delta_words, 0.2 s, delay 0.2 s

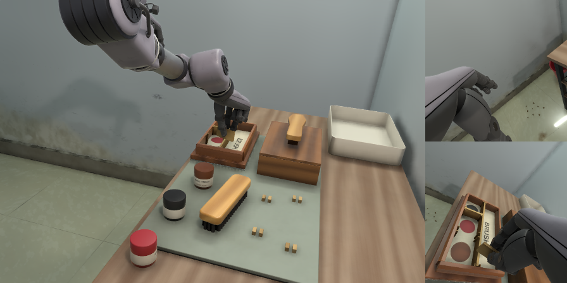R 61 377 886, 2 100 4, 58 -5 81, 0, tips 15 39 124, 21 53 126, 5 53 125, -12 43 55, -28 40 51. L -197 261 1294, 0 100 0, -35 0 -94, 96, tips 15 12 123, 26 -105 124, 5 -106 125, -16 -106 122, -40 -102 103. Base. Camera 479, 3 42 91, 100 -7 0

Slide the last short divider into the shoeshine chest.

R left 19 down 7 away 50 tipaway 1 ccw 15t502519493i499488495m500492496r500500500l500500500 L right 0 tipaway 0 B500500500
